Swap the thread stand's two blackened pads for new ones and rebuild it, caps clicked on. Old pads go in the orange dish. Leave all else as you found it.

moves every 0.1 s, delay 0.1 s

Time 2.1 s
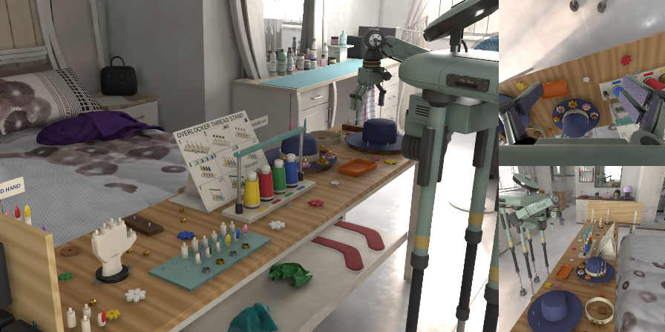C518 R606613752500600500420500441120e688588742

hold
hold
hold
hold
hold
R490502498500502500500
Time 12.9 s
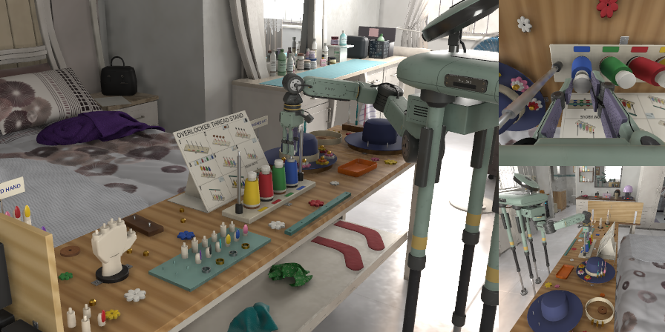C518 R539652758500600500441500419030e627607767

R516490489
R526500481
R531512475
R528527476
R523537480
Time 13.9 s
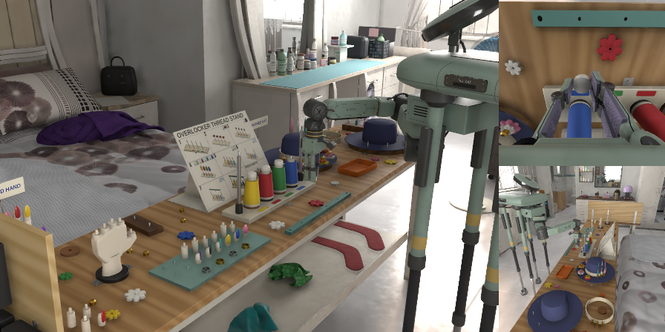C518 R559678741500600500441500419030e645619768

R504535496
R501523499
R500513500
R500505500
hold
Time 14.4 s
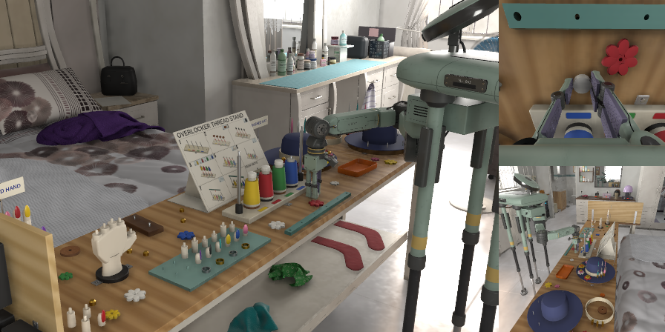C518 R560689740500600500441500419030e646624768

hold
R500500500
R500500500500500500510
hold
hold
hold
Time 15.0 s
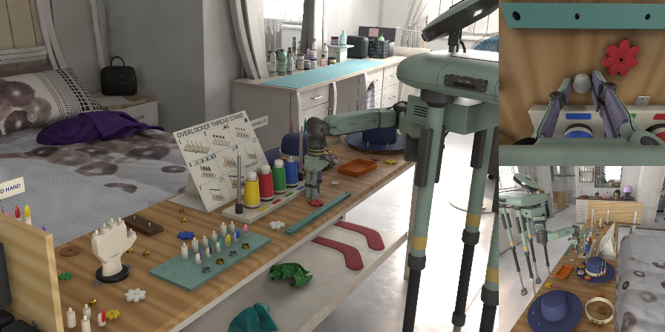C518 R560689740500600500441500419040e646624768

R500499500
R500496500
R500490501
R498475502
R495460504
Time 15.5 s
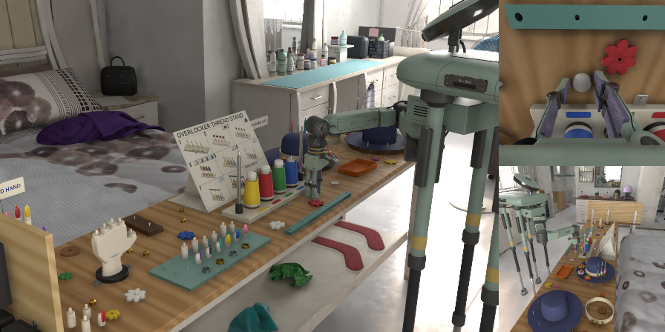C518 R560688740500600500441500419040e646623768

R490451508
R486447512
R483448515
R480450519
R473462524
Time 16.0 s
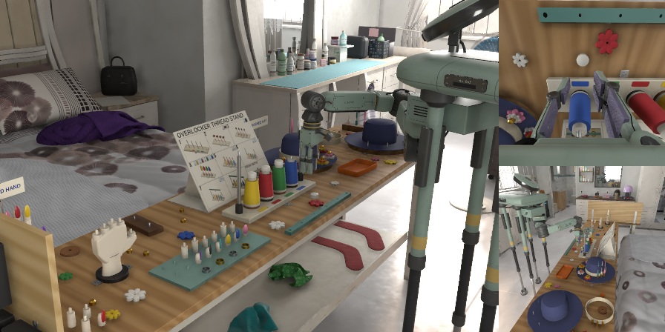C518 R555663745500600500441500419040e642611768

R466475528
R467494525
R474507520
R486517511
R495522505501500500483
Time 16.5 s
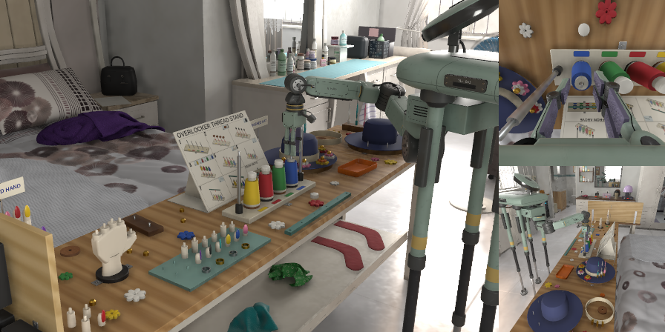C518 R540653757500600499441500419040e629607767

R499517501
hold
hold
hold
hold
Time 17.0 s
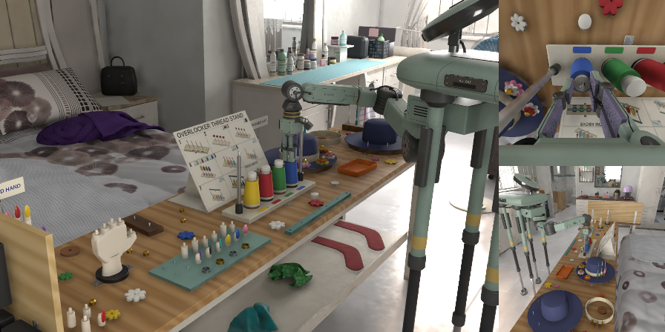C518 R539659758500600500441500419027e628610767

R500488500500500500496
R500474500
R500457500
R500448500
R500446500
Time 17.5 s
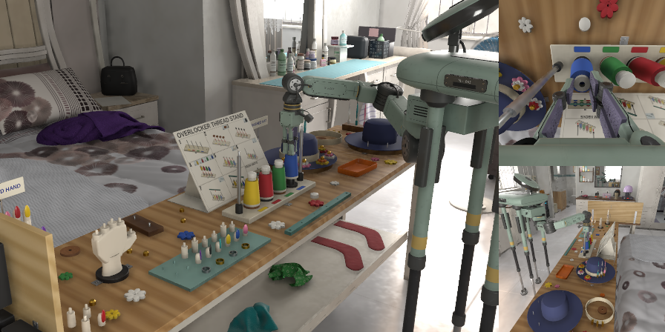C518 R539650758500600500441500419027e627605766

R501450499
R506465493
R513482484
R518497472
R520506461
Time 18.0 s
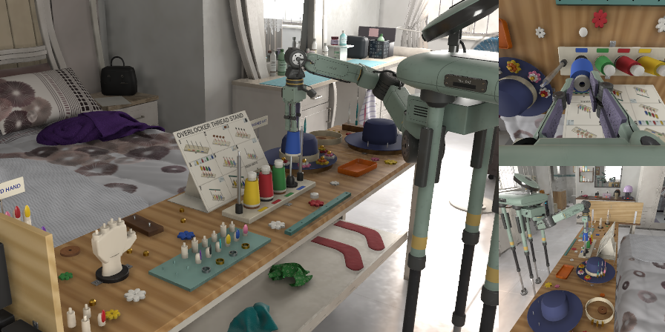C518 R541629755500600500441500419027e627595763

R513514454
R504520453
R496525454
R492528456
R492531459
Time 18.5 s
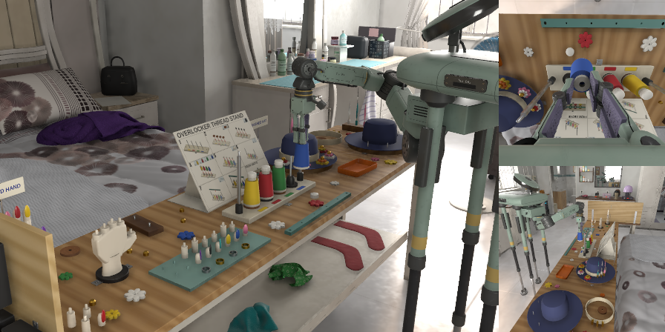C518 R545638731501600501441501419027e626596763

R495535461
R498539467
R500541473
R501540481
R501533491
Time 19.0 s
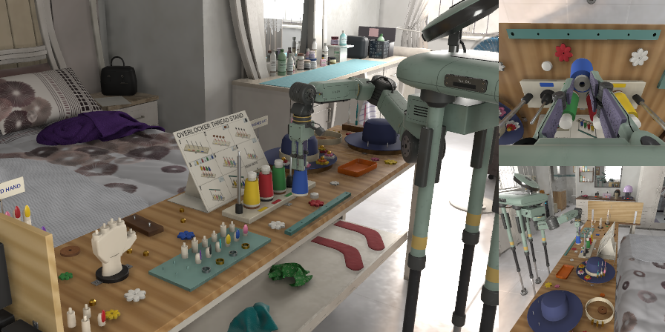C518 R544658713501600500441501419027e618602764

R501522497
R500513499
hold
hold
hold
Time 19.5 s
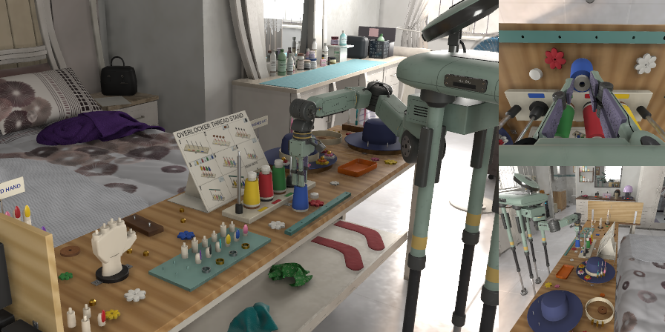C518 R544666712501600500441500419027e617605765

hold
R500500500500500500510
hold
hold
hold
hold
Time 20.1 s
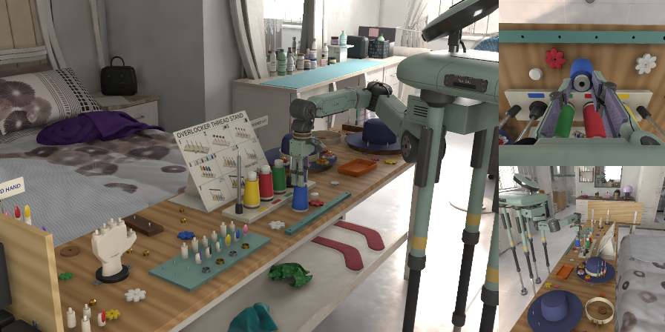C518 R544666712500600500441500419037e617605765

R500496500
R500491501
R500481505
R499474512
R500479525
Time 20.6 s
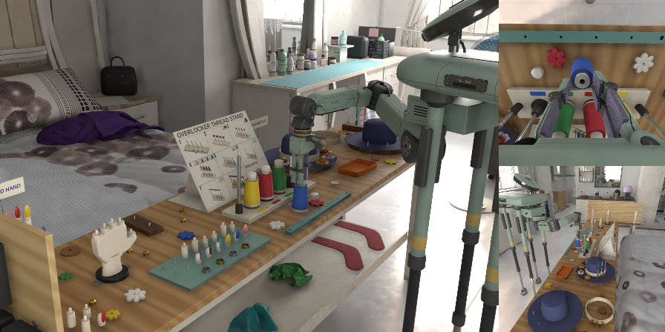C518 R544661713500600500441500419037e619602764

R502490538500500500506
R506501549
R508508554
R506511555
R501512556
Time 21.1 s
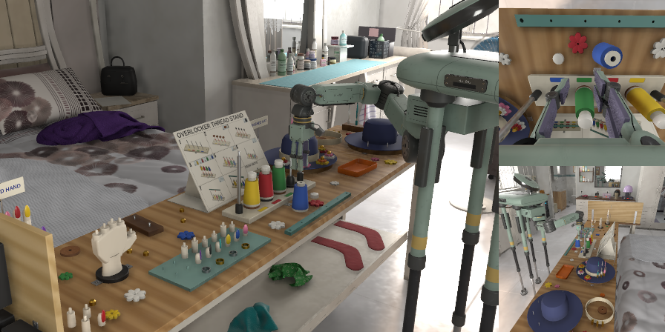C518 R546659735500600500441500419043e631607767

R490515552
R480520545
R480529531
R486534516
R493531506
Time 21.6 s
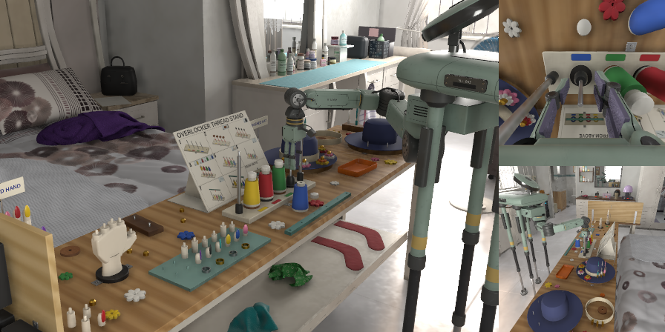C518 R540669757501600499441500419043e629614768

R497523501
R499517500
R500513500500500501485
R500509500
R500504499500500500500
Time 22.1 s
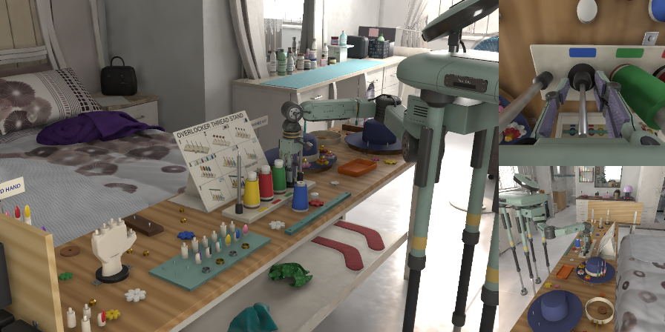C518 R539680758500600500441500419040e629619769

hold
R500500500
hold
hold
hold
R500487500
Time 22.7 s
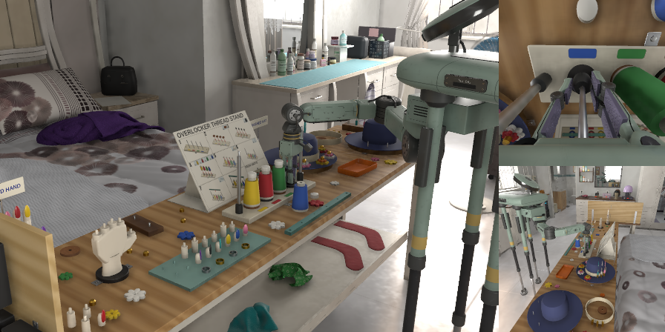C518 R539680758500600500441500419032e629619768

R500471500
R500453500
R500444500
R500442500
R502445499
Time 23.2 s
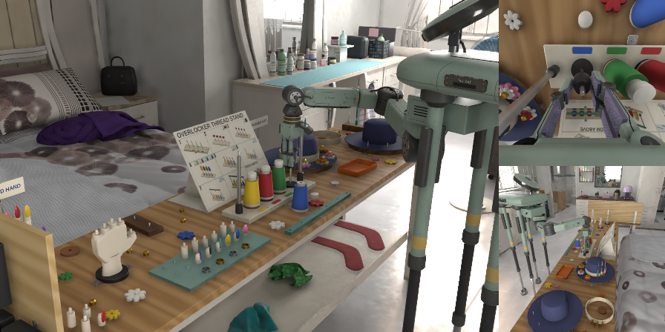C518 R539660758500600500441500419032e629610767

R511464494
R522482489
R536503485
R546519486
R548537495
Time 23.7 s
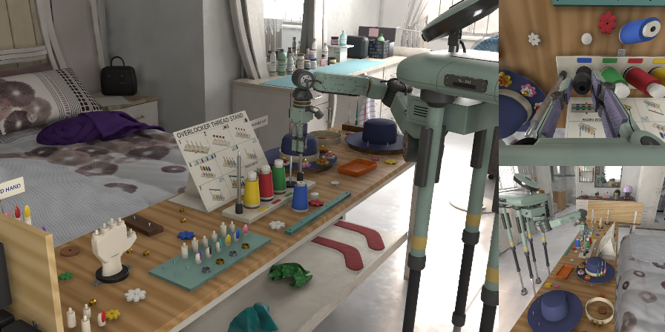C518 R550649753500600500441500419032e635603766

R544551504
R539560506
R533562502
R521553499
R511544499
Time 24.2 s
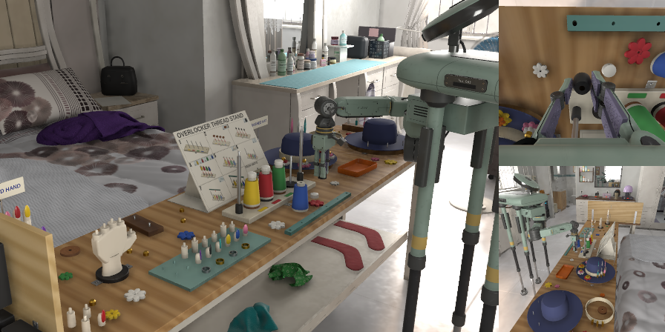C518 R570677754500600500441500419032e658617766

R503528500
R501516500
R500505500
R500501500
R500500500
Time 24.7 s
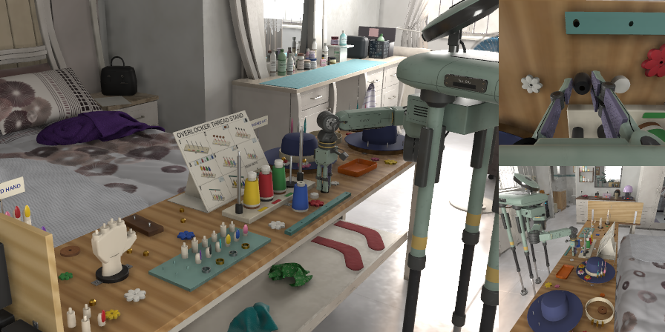C518 R571687754500600500441500419032e661623765

hold
R500500500500500500510
hold
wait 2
R500499500
R500496500
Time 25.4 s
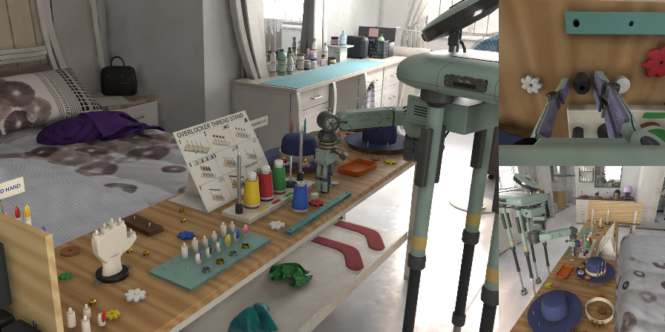C518 R571687754500600500441500419042e661623765

R499491500
R497479500501500502500
R492470501503500505524
R481469501505500508500
R470478499505500510500
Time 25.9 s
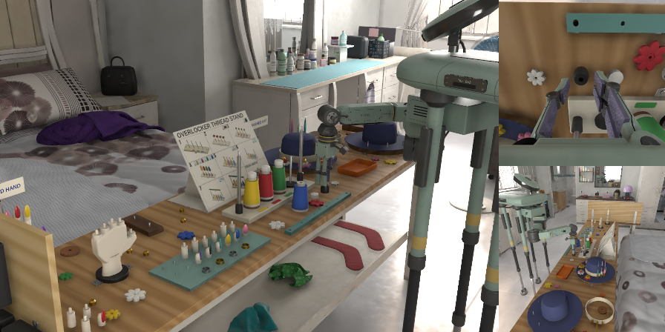C518 R570679754497600502441500419042e661620765

R459487496507500512500
R453495496508501514500
R451501503508501515500
R454506512507501514500
R463512515506500511500
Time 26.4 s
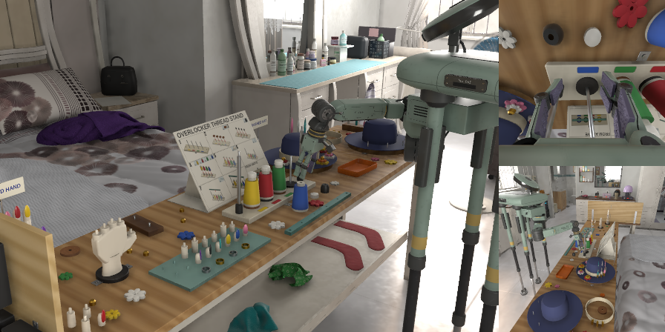C518 R550673753476596514441497420066e652619767

R473517513504500507500
R486521508
R496523503
R500517500
hold
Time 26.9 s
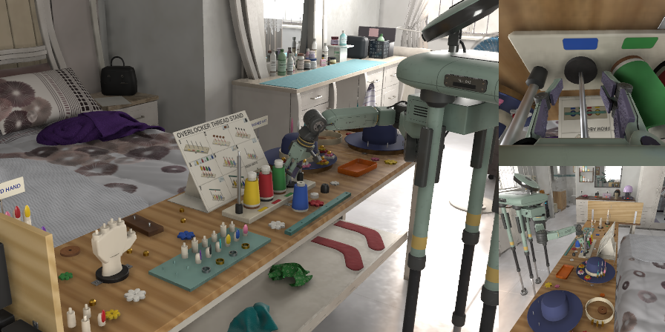C518 R538683758466592519441495420066e646626768

hold
hold
R500500500500500500487
hold
hold
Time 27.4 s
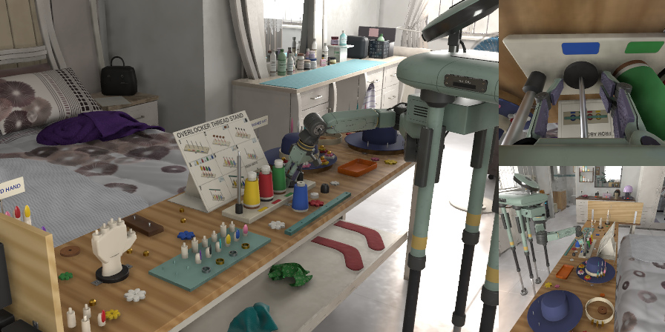C518 R538683758466592519441495420061e646626768

hold
hold
hold
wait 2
R500492500
R500481500
